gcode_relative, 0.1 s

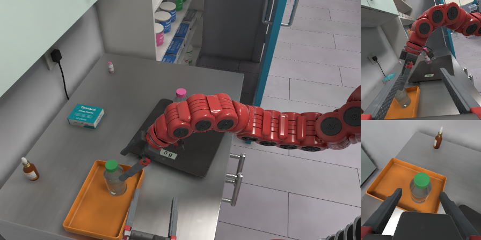R 774 64 133, 65 22 -73, 33 -94 0, 80. L 631 196 221, 17 -98 -11, -95 -14 -27, 80. Camera 483 536 863, 17 -68 -72, -97 -25 0

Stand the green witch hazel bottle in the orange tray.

T1 G91 G1 X-10.6 Y-4.1 Z16.3
T2 G91 G1 X0.1 Y-0.2 Z0.0
